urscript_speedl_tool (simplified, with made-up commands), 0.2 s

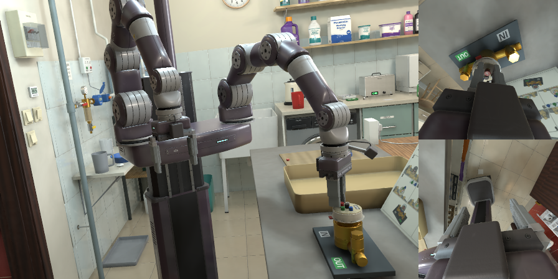R -119 262 1021, 0 100 0, -89 0 -45, 94. L 293 393 972, 0 100 0, 64 0 76, 22. Base. Camera 1394, -2 20 98, 99 11 0

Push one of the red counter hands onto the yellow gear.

right: speedl(in_tool([0.002, 0.000, 0.000, 0.00, 0.00, 0.00]), a=5)
right: rq_move(0)
left: speedl(in_tool([-0.002, 0.002, -0.001, -0.01, 0.01, 0.00]), a=5)
left: rq_move(189)
set_base([0.000, 0.000, 0.00])
